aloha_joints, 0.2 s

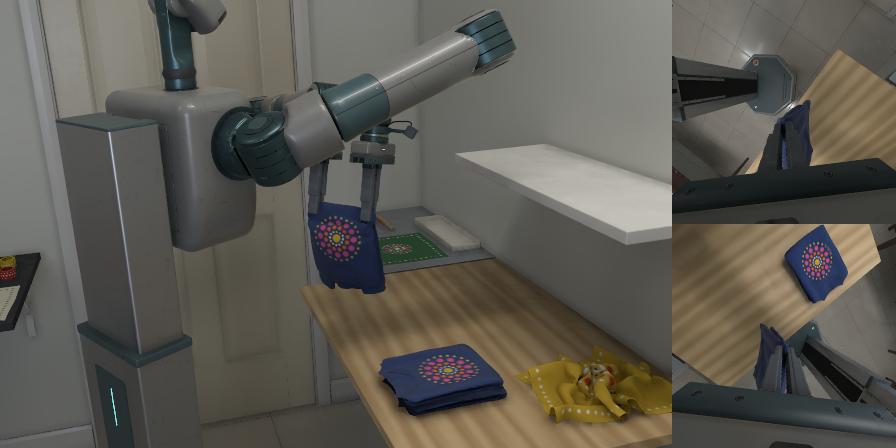R joints 118 34 -120 128 -66 70 158, 408 -159 292, -22 -4 -98, -95 -22 22, 8. L joints 83 14 -77 122 101 -97 32, 376 -21 292, -22 -4 -97, 95 22 -22, 7. Torso joints 780. Base. Camera -724 -1212 764, 67 68 -30, 70 -71 -5
[1.446, 0.246, -1.344, 2.122, 1.770, -1.698, 0.550, 0.06, 2.064, 0.594, -2.088, 2.240, -1.145, 1.219, 2.755, 0.06, 0.780, 0.000, 0.000, 0.000]

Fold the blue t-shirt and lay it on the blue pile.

[1.434, 0.225, -1.340, 2.112, 1.801, -1.705, 0.486, 0.04, 2.072, 0.623, -2.100, 2.287, -1.118, 1.204, 2.843, 0.04, 0.780, 0.000, 0.000, 0.000]
